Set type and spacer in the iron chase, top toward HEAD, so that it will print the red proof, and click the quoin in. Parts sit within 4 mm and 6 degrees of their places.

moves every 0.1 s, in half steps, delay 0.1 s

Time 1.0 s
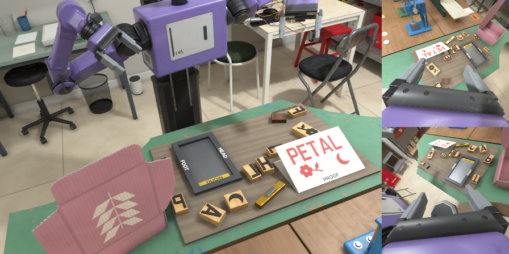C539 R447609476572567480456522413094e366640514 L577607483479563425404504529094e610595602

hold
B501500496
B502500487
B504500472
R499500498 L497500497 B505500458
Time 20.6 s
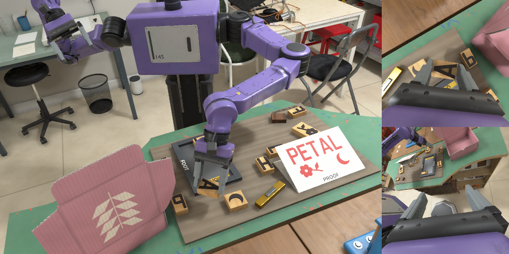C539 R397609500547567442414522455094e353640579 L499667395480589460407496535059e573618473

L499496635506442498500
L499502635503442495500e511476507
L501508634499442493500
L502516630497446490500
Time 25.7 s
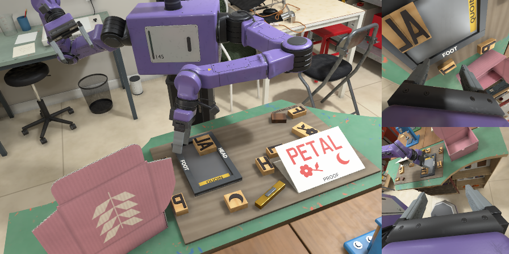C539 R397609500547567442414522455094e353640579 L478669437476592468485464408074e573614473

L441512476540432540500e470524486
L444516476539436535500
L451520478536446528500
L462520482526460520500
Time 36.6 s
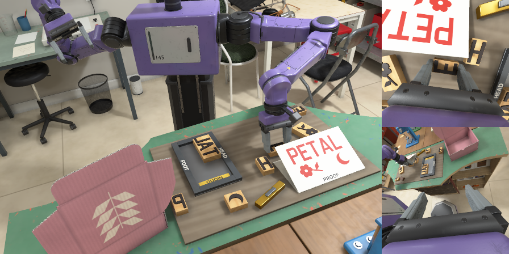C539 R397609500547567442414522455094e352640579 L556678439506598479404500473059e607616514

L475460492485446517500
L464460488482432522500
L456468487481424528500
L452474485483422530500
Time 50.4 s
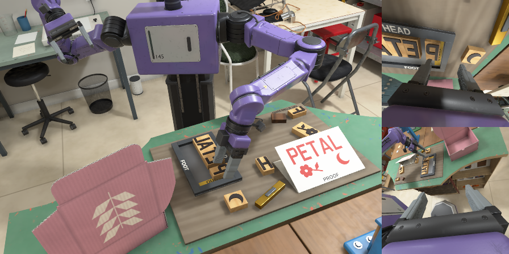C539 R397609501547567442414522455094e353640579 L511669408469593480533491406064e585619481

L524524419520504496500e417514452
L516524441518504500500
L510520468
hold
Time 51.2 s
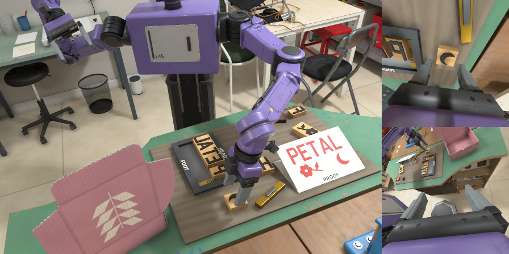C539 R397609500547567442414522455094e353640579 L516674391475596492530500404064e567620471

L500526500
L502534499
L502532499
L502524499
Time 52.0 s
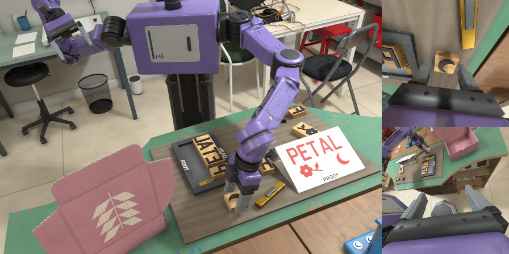C539 R397609500547567442414522455094e353640579 L516681391475596492529500404064e567623471

L500500500500500500476
hold
hold
hold
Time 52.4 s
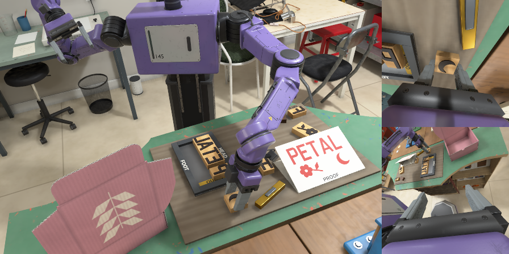C539 R397609500547567442414522455094e353640579 L516681391475596492529500404049e567623471

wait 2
L500486500
L498472501497502500500
L497458505490516498500
L493454513481532495500
L483454527471550490500e541490518
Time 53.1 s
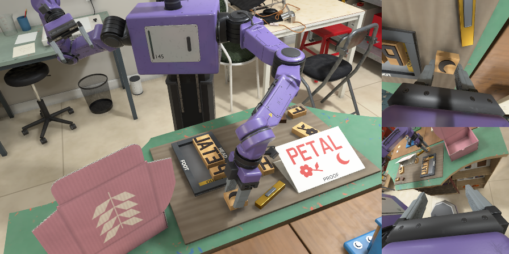C539 R397609500547567442414522455094e353640579 L516677391475596491527498404049e568621471

L476456537466562487500e545500523
L470466545463570483500
L468472546464572481500
L468482549465574477500
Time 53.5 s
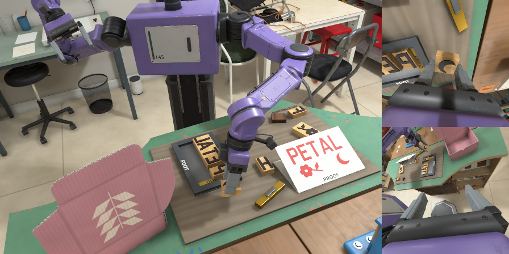C539 R397609500547567442414522455094e353640578 L512669397477595481493479403049e575620474

L469484548466574474500
L469488548469574471500e517502512
L471490547472574469500e512502508
L469494548478574466500e500500500
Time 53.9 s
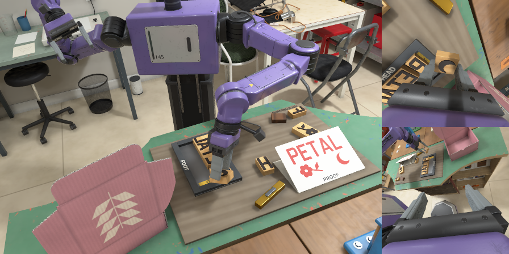C539 R397609500547567442414522455094e353640578 L507666405481593470449464422049e580619478

L472496548483574463500e499496498
L472498548487574462500e488496492
L474498550491574461500e488498492
L472498548496574460500
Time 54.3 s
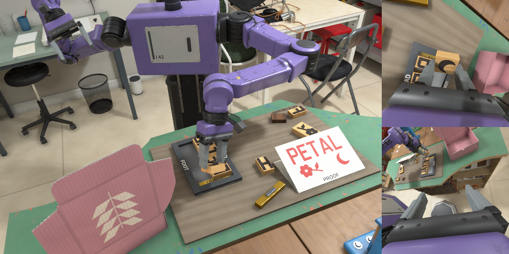C539 R397609500547567442414522455094e353640578 L502666413486593466414472458049e580619478

L474500550501574460500
L474502550506574459500
L475504551511574460500e464490478
L473504553517574463500e461492478
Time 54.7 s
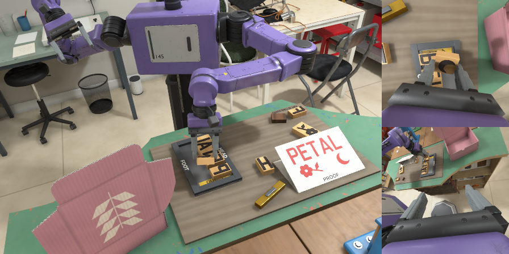C539 R397609500547567442414522455094e353640579 L497665422494595470400494501049e576617475

L475504554522574464500e455498477
L473504556526574466500
L474508557530574468500
L473510558533572471500
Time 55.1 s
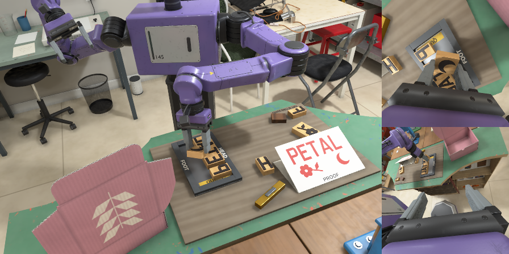C539 R397609500547567442414522455094e353640578 L493666431505598481412513545049e569616471

L473512558535570474500
L471512560538568477500e444500481
L472516561539564481500e446508485
L476516553534552485500e451514488
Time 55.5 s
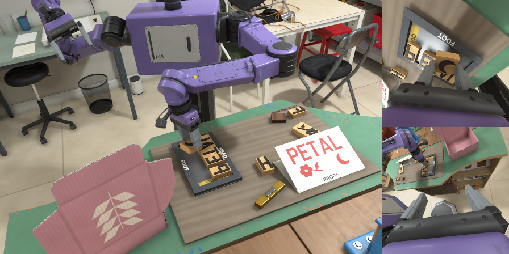C539 R397609500547567442414522455094e353640579 L488668441517599497442513580049e559615467

L482516541525540490500e465508492
L489510524516522495500
hold
hold
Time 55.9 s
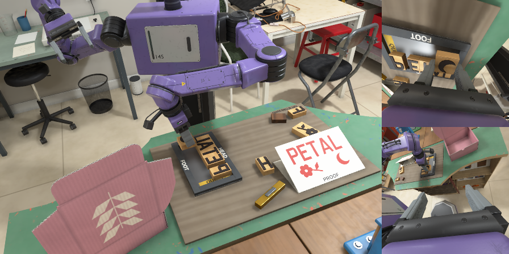C539 R397609500547567442414522455094e353640579 L484671449525597508466501594049e552616466

L500500500500500500500
hold
L500502500
L503512500
L504522502
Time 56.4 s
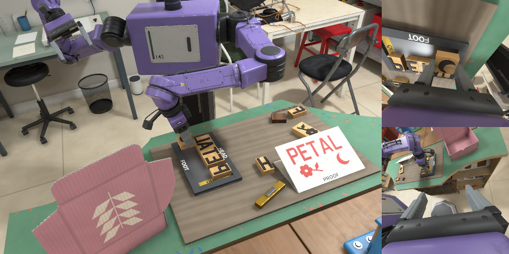C539 R397609500547567442414522455094e353640578 L484671450525596509467500594049e552616466

L504524502
L503520500
L503514500
L503510500
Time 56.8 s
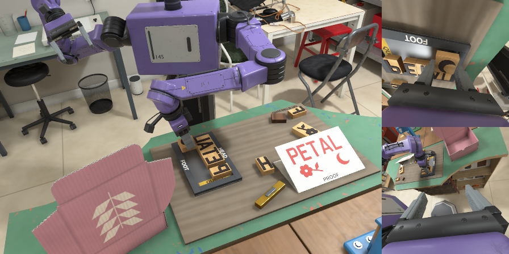C539 R397609500547567442414522455094e353640579 L485675450525596509467500594049e552619466

L503510500
L501512502
L501514502
L500514500
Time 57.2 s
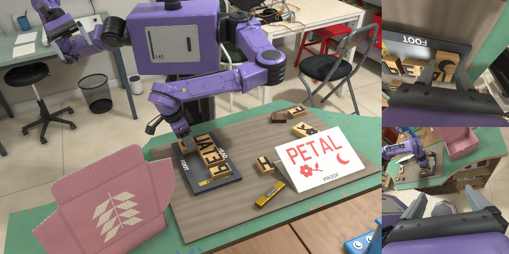C539 R397609500547567442414522455094e353640579 L485677450525596509467500594049e553620466

L500512503
L498510504
L498506504
L500504503
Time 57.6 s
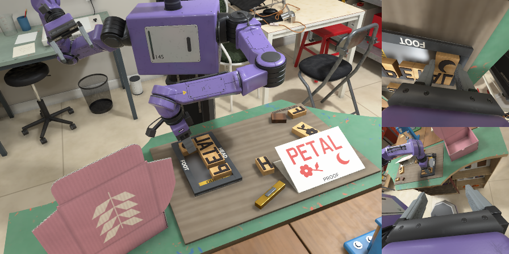C539 R397609500547567442414522455094e353640579 L485679450525596509467500594049e553621466

L500502500
hold
hold
L500502500500500500510
L500502500500500500508
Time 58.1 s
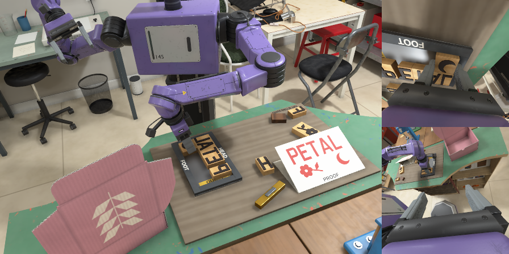C539 R397609501547567442414522455094e353640579 L485679450525596509467500594049e553621466

hold
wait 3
L500492500
L500482500e503496500
L500468500
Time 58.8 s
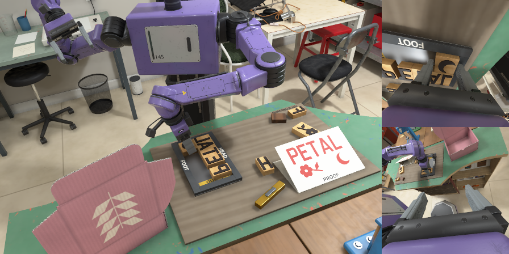C539 R397609500547567442414522455094e353640579 L485679450525596509467500594057e552621466

L503462500498498501500
L517458502493484501500
L535458502487468503537
L562462504478448505500
